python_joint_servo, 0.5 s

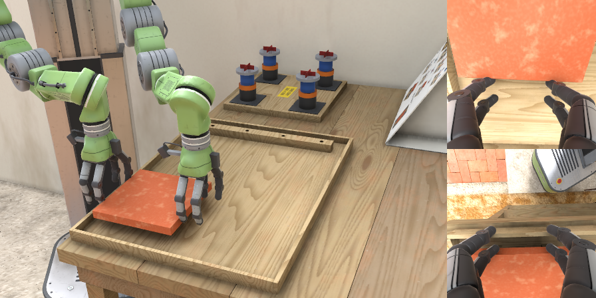R joints -36 20 44 37 137 124 23, 516 119 849, 1 2 -100, -86 51 1, 84, tips 18 -50 147, 18 50 146, -18 52 146, -18 -49 146. L joints 13 41 11 51 133 129 91, 638 331 856, 0 0 -100, -87 49 0, 84, tips 16 48 147, 18 -52 147, -18 -50 147, -18 50 147. Torso joints 689. Base. Camera 1658 302 1515, -89 7 -46, 11 99 -5
right.servo_j([-0.622, 0.354, 0.766, 0.647, 2.397, 2.173, 0.399])
right.gripper.move(0.084)
right.move_thumb(0.018, -0.050, 0.147)
right.move_index(0.018, 0.050, 0.146)
right.move_middle(-0.018, 0.052, 0.146)
right.move_ring(-0.018, -0.049, 0.146)
left.servo_j([0.234, 0.720, 0.196, 0.882, 2.326, 2.256, 1.586])
left.gripper.move(0.084)
left.move_thumb(0.016, 0.048, 0.147)
left.move_index(0.018, -0.052, 0.147)
left.move_middle(-0.018, -0.050, 0.147)
left.move_ring(-0.018, 0.050, 0.147)
torso.move(0.689)
base.move(0.000, 0.000, 0.000)

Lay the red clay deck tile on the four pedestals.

right.servo_j([-0.631, 0.385, 0.788, 0.627, 2.377, 2.207, 0.384])
right.gripper.move(0.085)
right.move_thumb(0.018, -0.051, 0.147)
right.move_middle(-0.018, 0.049, 0.146)
right.move_ring(-0.018, -0.053, 0.146)
left.servo_j([0.220, 0.676, 0.266, 0.908, 2.272, 2.384, 1.498])
left.gripper.move(0.086)
left.move_thumb(0.020, 0.053, 0.146)
left.move_index(0.018, -0.049, 0.146)
